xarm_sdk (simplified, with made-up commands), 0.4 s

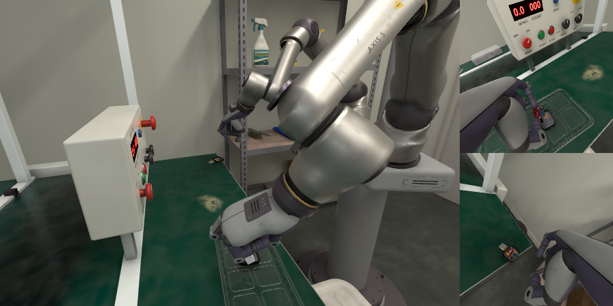R 526 44 73, -6 -3 -100, 72 -69 -2, 13, tips 17 26 114, 25 76 114, 5 36 98, -11 30 88. L 441 567 45, -2 -31 -95, -98 -18 8, 2, tips 17 -32 113, 25 -69 115, 5 -32 82, -11 -29 72. Camera 425 892 348, 13 -93 -35, -99 -13 -3
right.set_servo_cartesian([526.3, 44.4, 72.6, -178.9, 3.6, 46.1])
right.set_gripper_position(106)
right.move_thumb(17.2, 26.4, 113.7)
right.move_index(25.4, 76.2, 114.0)
right.move_middle(5.5, 35.9, 98.3)
right.move_ring(-10.8, 30.2, 88.2)
left.set_servo_cartesian([440.9, 566.9, 44.8, 175.3, -17.4, -78.1])
left.set_gripper_position(19)
left.move_thumb(17.2, -31.8, 113.3)
left.move_index(24.7, -69.0, 114.9)
left.move_middle(5.5, -32.2, 81.5)
left.move_ring(-11.1, -28.8, 72.3)

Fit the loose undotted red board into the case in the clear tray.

right.set_servo_cartesian([526.2, 44.4, 72.6, -179.0, 3.7, 46.2])
right.set_gripper_position(107)
right.move_thumb(17.2, 26.9, 113.9)
right.move_index(25.4, 76.5, 113.7)
right.move_middle(5.5, 36.0, 98.4)
right.move_ring(-10.9, 30.3, 87.7)
left.set_servo_cartesian([429.7, 594.0, 32.9, 174.9, -17.3, -69.3])
left.set_gripper_position(5)
left.move_thumb(17.2, -33.6, 111.7)
left.move_index(24.7, -65.2, 112.3)
left.move_middle(5.5, -32.2, 81.4)
left.move_ring(-10.9, -28.6, 72.8)
